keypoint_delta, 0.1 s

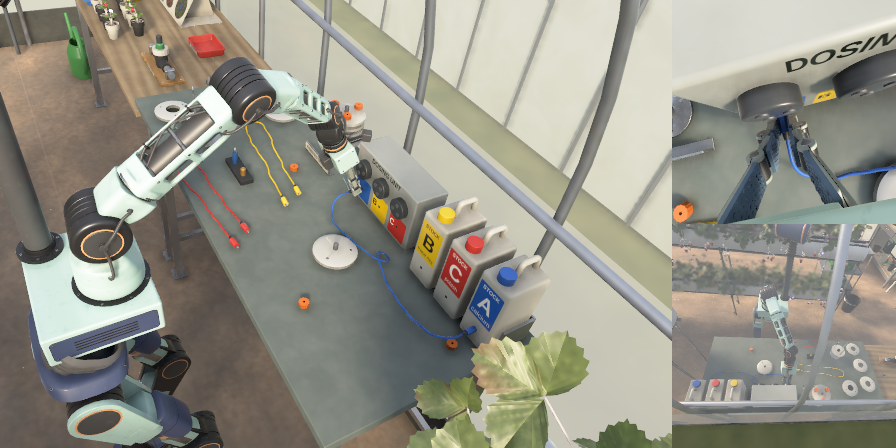R 154 954 1167, 37 90 21, 49 -1 -87, 13. Base. Camera 1015, 8 68 73, 99 -11 0

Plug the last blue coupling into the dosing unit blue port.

R510500505506498496500498508 B500500500
